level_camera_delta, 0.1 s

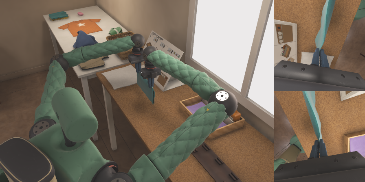R 48 877 1257, 0 100 0, 92 0 39, 4. L -25 877 1429, -1 100 0, -92 -1 -39, 4. Base. Camera 1057, -2 59 81, 100 4 0

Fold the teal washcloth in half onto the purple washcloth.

R523497471499500500496 L522497471500500500496 B500500500
